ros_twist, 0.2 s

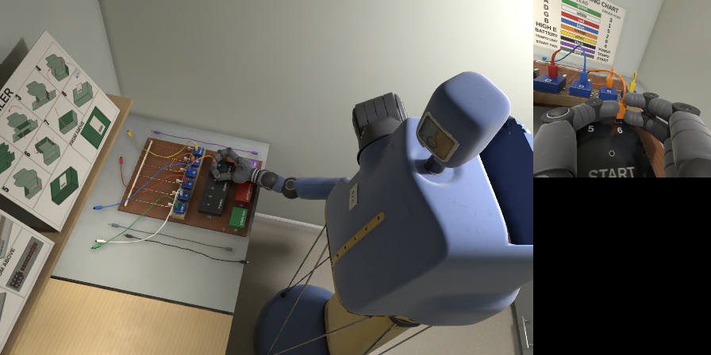R 505 -573 65, 90 -43 -10, -40 -89 23, 5, tips 0 -15 158, 15 12 160, -15 13 160. Base. Camera 511 478 1557, -13 -54 -83, -99 5 12

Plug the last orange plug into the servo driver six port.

twist: {linear: {x: -0.003, y: -0.003, z: 0.003}, angular: {x: 0.09, y: -0.05, z: -0.18}}
gripper: {position: 0.000}
thumb: {thumb_x: 0.000, thumb_y: 0.006, thumb_z: 0.000}
index: {index_x: 0.000, index_y: -0.006, index_z: -0.001}
middle: {middle_x: 0.000, middle_y: 0.000, middle_z: 0.000}
cmd_vel: {linear: {x: 0.000, y: 0.000}, angular: {z: 0.00}}
